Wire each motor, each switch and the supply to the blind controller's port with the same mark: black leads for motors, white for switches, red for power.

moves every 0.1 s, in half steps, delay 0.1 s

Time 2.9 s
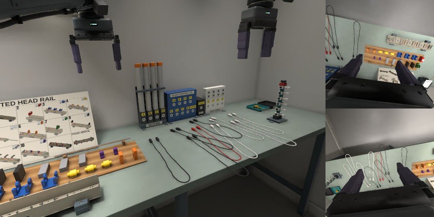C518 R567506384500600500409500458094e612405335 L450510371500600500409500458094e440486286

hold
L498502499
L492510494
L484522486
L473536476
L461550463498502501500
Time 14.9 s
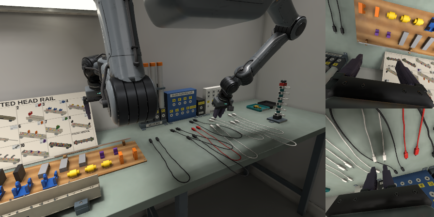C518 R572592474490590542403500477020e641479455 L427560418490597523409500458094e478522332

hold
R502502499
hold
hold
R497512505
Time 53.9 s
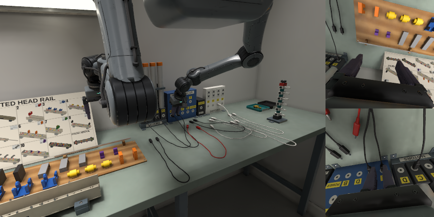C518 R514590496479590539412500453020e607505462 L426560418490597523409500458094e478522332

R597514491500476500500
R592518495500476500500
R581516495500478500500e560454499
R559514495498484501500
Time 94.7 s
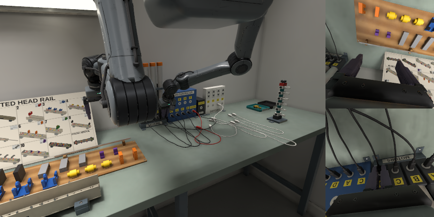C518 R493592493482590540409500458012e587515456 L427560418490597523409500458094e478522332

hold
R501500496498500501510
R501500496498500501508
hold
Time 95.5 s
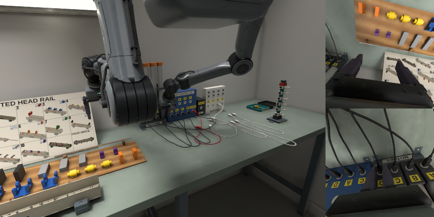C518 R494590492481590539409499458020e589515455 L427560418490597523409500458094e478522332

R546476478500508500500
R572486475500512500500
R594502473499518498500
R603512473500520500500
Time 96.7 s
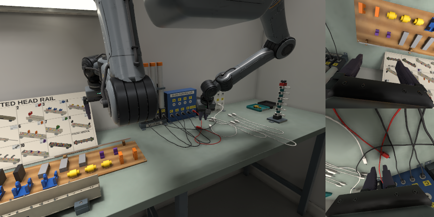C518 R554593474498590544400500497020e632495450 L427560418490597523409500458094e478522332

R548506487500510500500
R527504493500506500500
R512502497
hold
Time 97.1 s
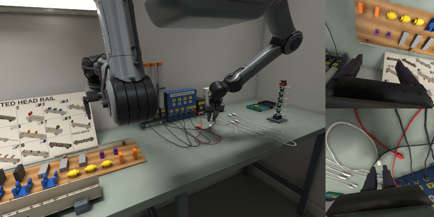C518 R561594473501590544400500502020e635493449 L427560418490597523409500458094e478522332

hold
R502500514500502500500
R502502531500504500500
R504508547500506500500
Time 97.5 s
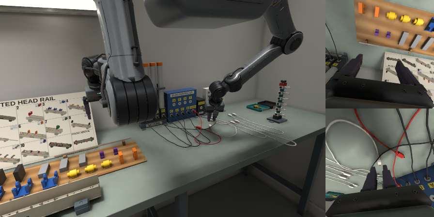C518 R562594476501590544400500503020e635493449 L427560418490597523409500458094e478522332

R503516551500506500500
R501536535500504500500
R501552510e476524502
R498546486e480520501
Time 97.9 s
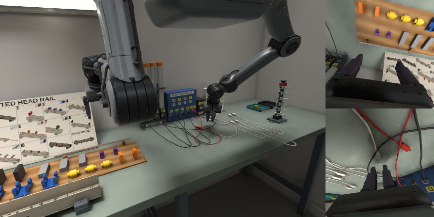C518 R562602483503590543400500507020e631497449 L427560418490597523409500458094e478522332

R498528476e489514497
R498512469e495508495
R500504469e499502496
R499500482
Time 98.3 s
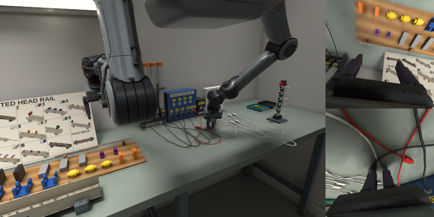C518 R562606477503590544400500506020e630499448 L427560418490597523409500458094e478522332

R500500494
hold
hold
R500500500500500500480
hold
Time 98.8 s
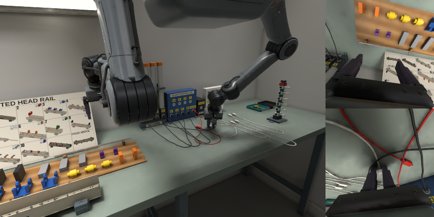C518 R562606476503590544400500506020e630499448 L427560418490597523409500458094e478522332

hold
hold
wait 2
R500498500
R498488507
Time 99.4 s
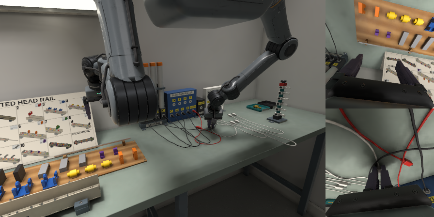C518 R562606476503590544400500506012e630499448 L427560418490597523409500458094e478522332

R494474516
R475460523500492500500
R453454527500484500500
R427450529500478500500
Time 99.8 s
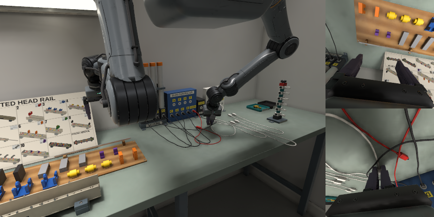C518 R558599480501590544400500502012e630497450 L427560418490597523409500458094e478522332

R411450530500474500500
R404450529500472500500e461522518
R404450527498472501500e457524517
R406450529500472500500
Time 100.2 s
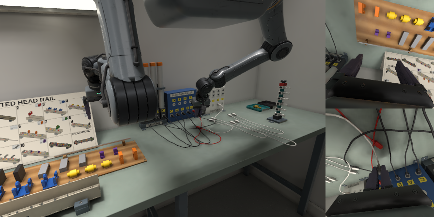C518 R538588486492590543402500482012e623501453 L427560418490597523409500458094e478522332

R408454528500472500500
R417460524500474500500
R429466523500478500500
R450484523500486500500
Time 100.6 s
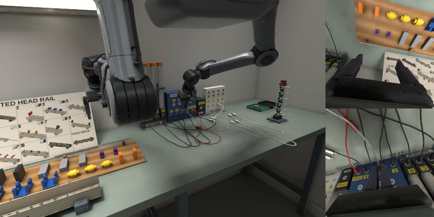C518 R519578492483590541407500462012e611507455 L426560418490597523409500458094e478522332

R471500524500494500500
R489504513
hold
R500500500500500500500
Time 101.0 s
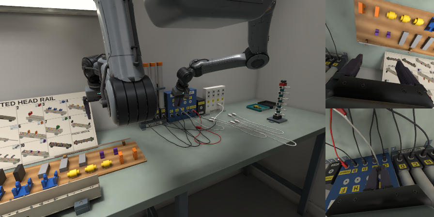C518 R513577496482590540409500458012e607508457 L427560418490597523409500458094e478522332

hold
R501500502
R500498506
R497498511
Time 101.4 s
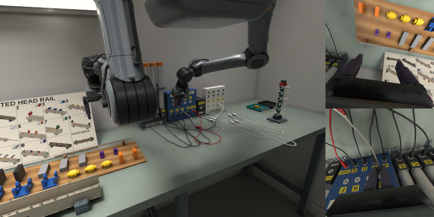C518 R513577496482590540409500458012e607508457 L427560418490597523409500458094e478522332

R494498516
R492500517
R489498521
R489494528502500501500
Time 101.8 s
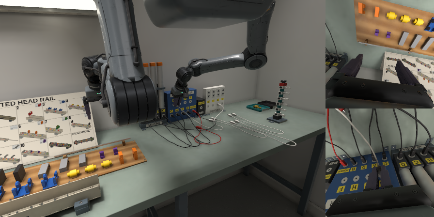C518 R512577499482590539409500458012e604509457 L427560418490597523409500458094e478522332

R487494530505500503500e492490519
R484494535
R486492533
R489492528
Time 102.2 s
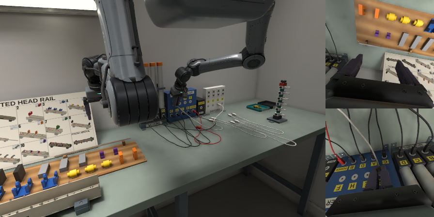C518 R511577501482590539410500457012e603508459 L427560417490597522409500458094e478522332

hold
hold
R491494521
R495496512
R499498504502502501500
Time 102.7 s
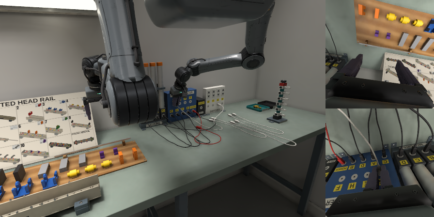C518 R511577501482590539409500458012e603508459 L427560417490597522409500458094e478522332

R502500499500502500500
R501500498
hold
hold
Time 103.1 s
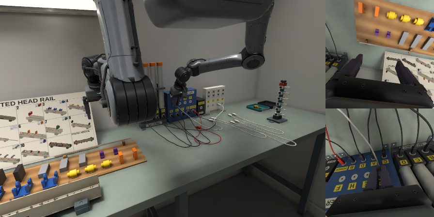C518 R511577501482590539409500458012e604509458 L426560418490597523409500458094e478522332

R501500498500500500510
R501500498500500500508
hold
hold
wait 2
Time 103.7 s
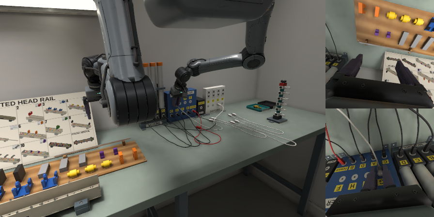C518 R512577501482590540409500458020e604509458 L427560418490597523409500458094e478522332

R503492497
R506476490
R523472486500494500500
R550484487500482500500
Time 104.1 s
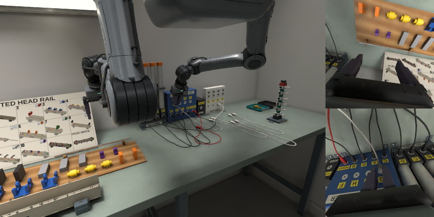C518 R514573499481590539410500456020e607509457 L426560418490597523409500458094e478522332

R578502492500474500500
R595516498500468500500
R599524499500464500500
R601526498500464500500
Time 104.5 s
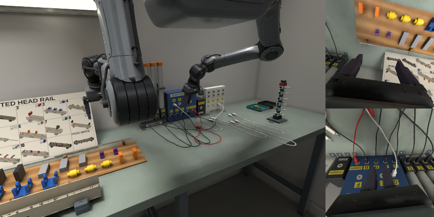C518 R533576498473590534423500437020e627496456 L427560418490597523409501458094e478522332

R600526496500464500500
R600526496498462501500
R599526499498464501500
R601526500500464500500
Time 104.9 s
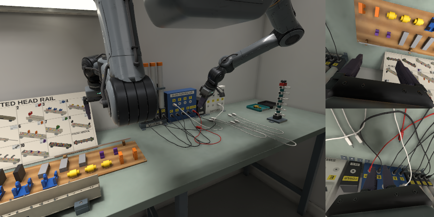C518 R556582497464590524443500418020e641480454 L427560418490597523409501458094e478522332

R593532498500466500500
R581542500500470500500
R552546501500478500500
R519542501500488500500e489518505
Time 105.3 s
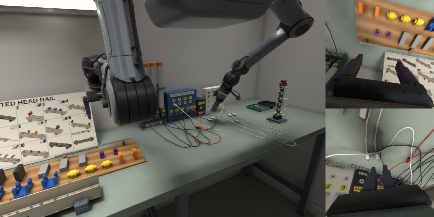C518 R573590497460590516463500407020e644476452 L427560418490597523409500458094e478522332

R499532502
hold
R500502500
hold
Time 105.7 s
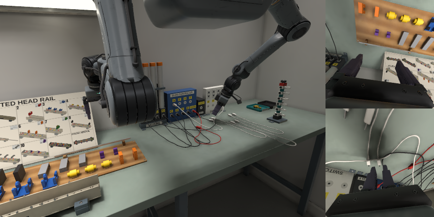C518 R573594497459590515465500406020e643478453 L427560418490597523409500458094e478522332

hold
hold
hold
R501500502
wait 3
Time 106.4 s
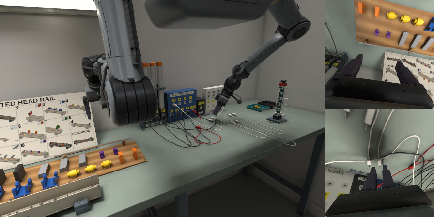C518 R573594498459590515465500406020e643478453 L427560418490597523409500458094e478522332

R487502505500504500497
R474508511500508500500
R474532511500508500500
R485552506500506500500
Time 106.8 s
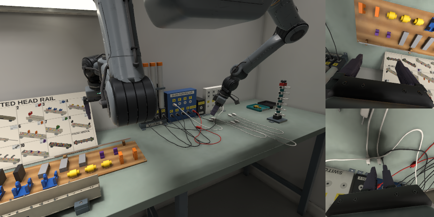C518 R569597500460590517461500408020e640483453 L427560418490597523409500458094e478522332

R499548498
R511532495
R512516497
hold
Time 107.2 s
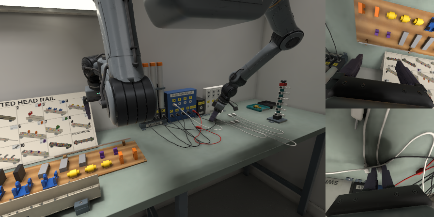C518 R570605499460590518460500408017e637488452 L427560418490597523409500458094e478522332

hold
R500500500500500500483
hold
hold
hold
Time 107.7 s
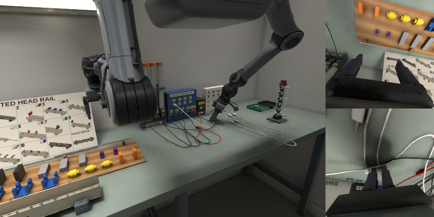C518 R570605499460590518460500408012e637488452 L427560418490597523409500458094e478522332

R498498501
R492484502
R483468506500504500500
R472456511500516500500
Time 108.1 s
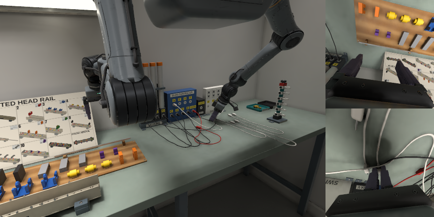C518 R569603499460590518459500409012e638486453 L427560418490597523409500458094e478522332

R460450515500526500500
R456452514500532500500
R456456514500534500500
R457458511500536500500
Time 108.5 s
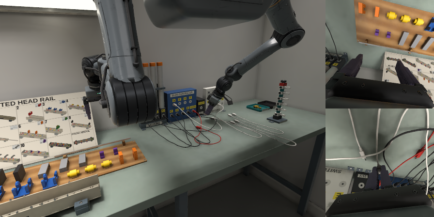C518 R560592502465590525441500419012e638486453 L427560418490597523409500458094e478522332

R457458511500536500500
R458458513500536500500
R460458513500536500500
R458458513500536500500
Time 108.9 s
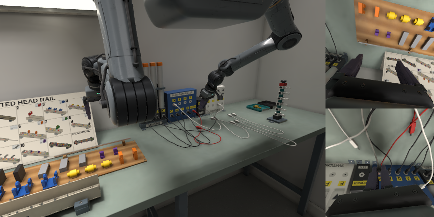C518 R551583505473590534421500438012e635489454 L427560418490597523409500458094e478522332

R460462513500534500500e468524512
R466478519500524500500e467522515
R477496523500514500500
R489502513
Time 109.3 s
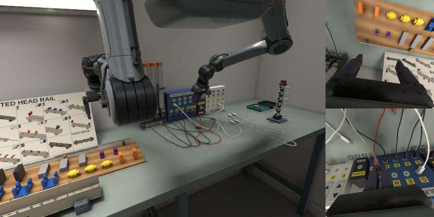C518 R543577509481590539410500457012e628495457 L426560418490597523409500458094e478522332

hold
R500500500
hold
hold
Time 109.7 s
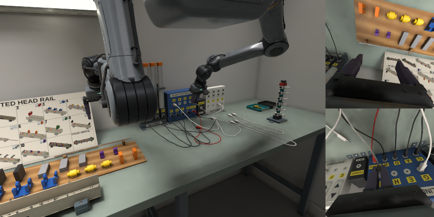C518 R542577510482590539409500458012e627495457 L427560418490597523409500458094e478522332

R497498505
R495498512
R492498517
R490498517
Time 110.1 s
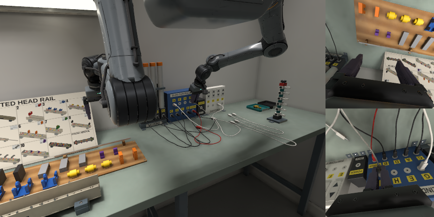C518 R541577512482590539409500458012e626496457 L427560418490597523409500458094e478522332

R489496521502500501500
R487494528505500503500
R486492533
R484492535505502503500
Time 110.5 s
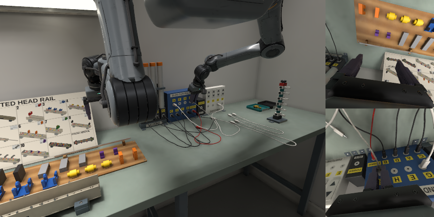C518 R540577513482591538410500457012e624497459 L427560417490597522409500458094e478522332

R484492535507502504500
hold
hold
hold
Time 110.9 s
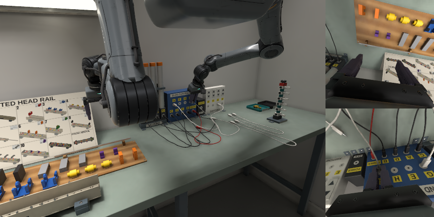C518 R540577514482590539410500457012e623497459 L427560417490597522409500458094e478522332

R491492521505502503500
R493494514
R497496505503502503500
R500498500501500502500
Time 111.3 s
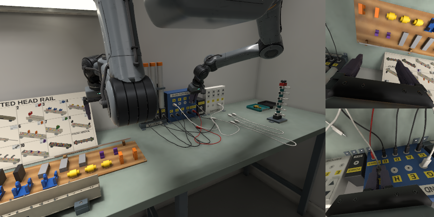C518 R540577514482590539409500458012e623497458 L427560418490597523409500458094e478522332

R499498498
hold
hold
R499498498500500500510
R501498498500500500508
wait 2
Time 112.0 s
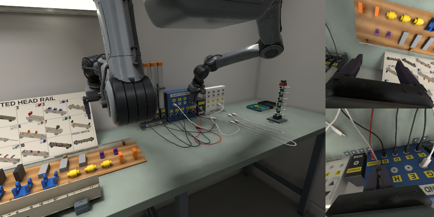C518 R540577514482590539409500458012e624497458 L426560418490597523409500458094e478522332

hold
hold
R501498498
hold
R501494498
